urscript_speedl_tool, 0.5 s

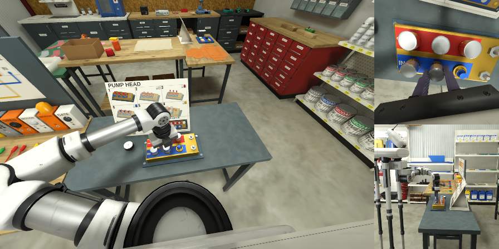R -97 521 299, 0 100 1, 87 0 50, 33. Base. Head -7 50. Camera 606, 0 76 65, 100 0 0

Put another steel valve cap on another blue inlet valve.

speedl(in_tool([0.000, 0.000, 0.001, -0.01, 0.01, 1.72]), a=5)
rq_move(154)
set_base([0.000, 0.000, 0.000])
set_head([0.00, 0.00])
